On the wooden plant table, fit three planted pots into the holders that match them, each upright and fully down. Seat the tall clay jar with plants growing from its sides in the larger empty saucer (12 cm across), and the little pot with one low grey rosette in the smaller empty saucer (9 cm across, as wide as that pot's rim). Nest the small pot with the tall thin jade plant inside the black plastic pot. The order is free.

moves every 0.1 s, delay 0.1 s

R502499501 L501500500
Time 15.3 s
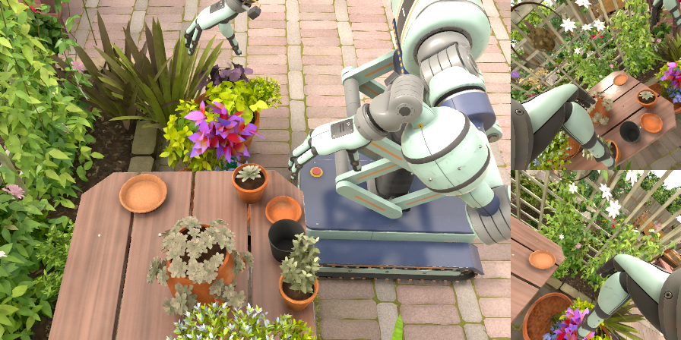C553 R475707504499600500400499505096t515488623i521606624m504606625r487607622e534661579 L533693401499600500600501495096t515512623i521394624m504394625r487393622e614701377

R502499500 L500502502
L497506506
L492515513500501500500
L486525521
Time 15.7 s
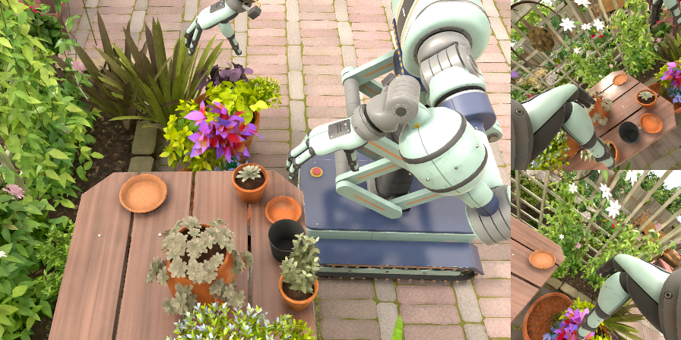C553 R475707504499600500400499505096t515488623i521606624m504606625r487607622e534661579 L531696404500600500600500495096t515512623i521394624m504394625r487393622e614702377

L481532527500501500500
L479536530500502501500
L478537531500502501500
L478538532
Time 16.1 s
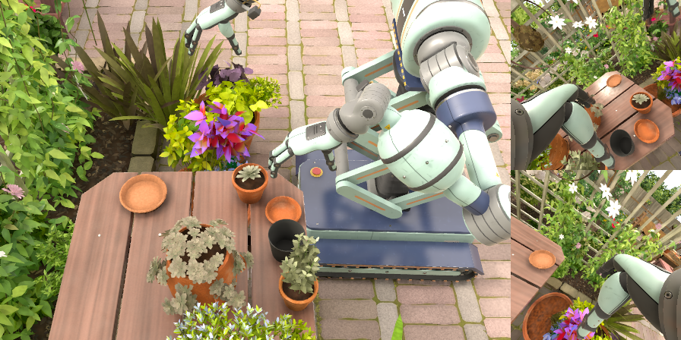C553 R475707504499600500400499505096t515488623i521606624m504606625r487607622e534661579 L523710414500600500600500493096t515512623i521394624m504394625r487393622e613701377

L478538532500502500500
L478538531
L478538531501502501500
L478538531
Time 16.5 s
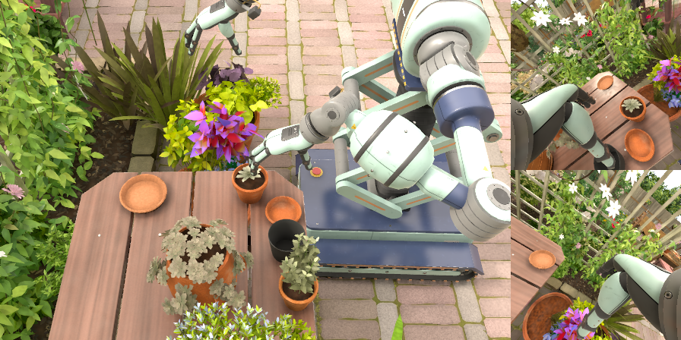C553 R475707504499600500400499505096t515488623i521606624m504606625r487607622e534661579 L512728430500600500599500490096t515512623i521394624m504394625r487393622e603694377

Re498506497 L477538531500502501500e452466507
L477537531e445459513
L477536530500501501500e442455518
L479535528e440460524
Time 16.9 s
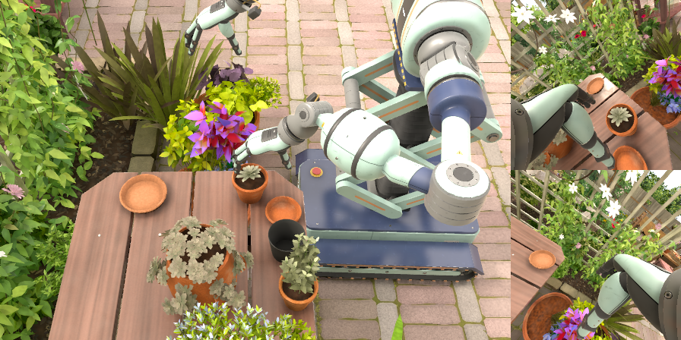C553 R475707504499600500400499505096t515488623i521606624m504606625r487607622e535661579 L503743442500600500599500488096t515512623i521394624m504394625r487393622e590685379

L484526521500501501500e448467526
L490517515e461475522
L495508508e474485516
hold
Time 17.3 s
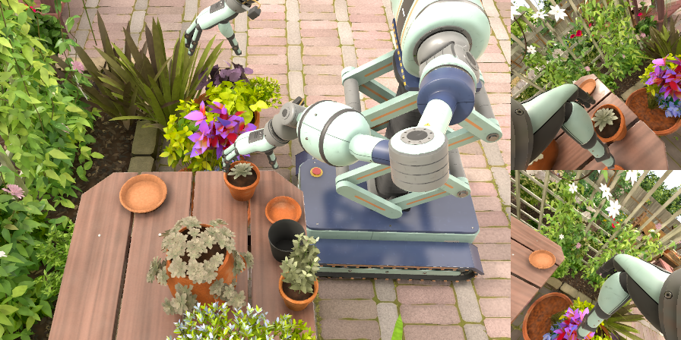C553 R475707504499600500400499505096t515488623i521606624m504606625r487607622e535661579 L497753451500600500599500487096t515512623i521394624m504394625r487393622e572671388

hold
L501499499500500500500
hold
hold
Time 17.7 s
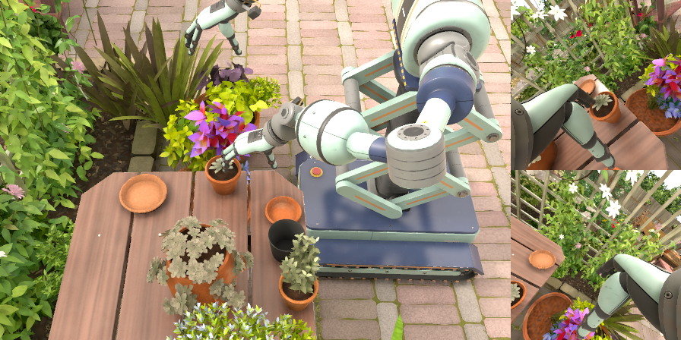C553 R475707504499600500400499505096t515488623i521606624m504606625r487607622e535661579 L497753451500600500599500487096t515512623i521394624m504394625r487393622e571671388

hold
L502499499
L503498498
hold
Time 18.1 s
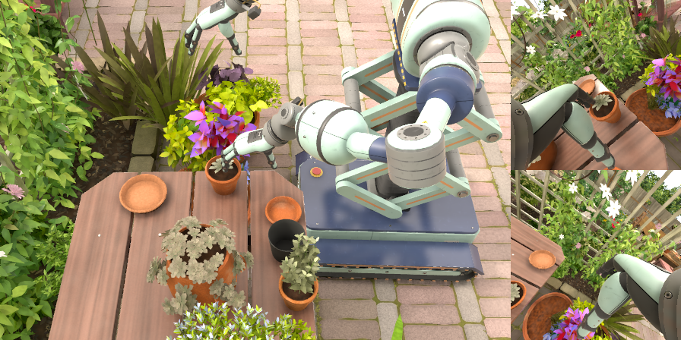C553 R475707504499600500400499505096t515488623i521606624m504606625r487607622e535661579 L497753451500600500599500487096t515512623i521394624m504394625r487393622e572671388

hold
L500499500
L495499502
L488499505
